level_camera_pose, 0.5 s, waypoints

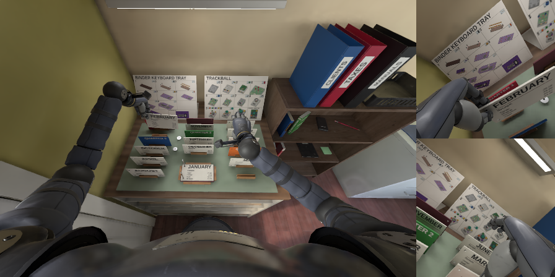R 127 526 430, 1 88 47, 1 -47 88, 96, tips 15 -19 119, 21 113 120, 4 114 121, -13 113 118, -28 110 98. L -311 512 510, 3 99 -10, -1 -10 -99, 0, tips 15 -38 124, 21 -52 126, 3 -54 125, -13 -47 122, -27 -49 110. Base. Head 0 54. Camera 716, 0 81 58, 100 0 0
R532631357501588547501453588096t500500500i500500500m500500500r500500500l500500500 L422628378503599490499490401000t500500500i500500500m500500500r500500500l500500500 B500500500 E500500

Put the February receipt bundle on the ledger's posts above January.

R503627356501560580501420560096i500500499l500501499 L460624373503593464499464407000t501487495i499511496m500503498
